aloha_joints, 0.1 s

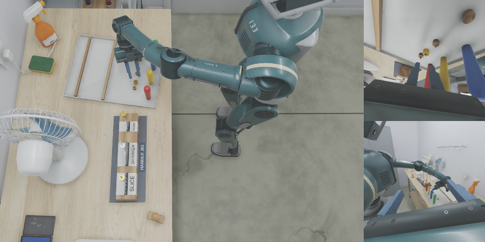R joints -6 45 53 127 -40 86 -49, 275 -286 1283, 28 96 -7, 93 -25 27, 110. L joints 86 -2 -115 41 -88 105 -22, 530 138 969, -26 55 -80, -90 -43 0, 25. Torso joints 487. Base. Camera 267 732 2235, 3 -32 -95, -99 -17 3
[1.492, -0.040, -2.006, 0.718, -1.538, 1.832, -0.388, 0.22, -0.105, 0.793, 0.928, 2.215, -0.705, 1.493, -0.857, 1.00, 0.487, 0.000, 0.000, 0.000]

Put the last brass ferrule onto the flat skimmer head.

[1.486, -0.049, -2.008, 0.697, -1.539, 1.831, -0.394, 0.22, -0.105, 0.793, 0.927, 2.215, -0.705, 1.492, -0.857, 1.00, 0.487, 0.000, 0.000, 0.000]
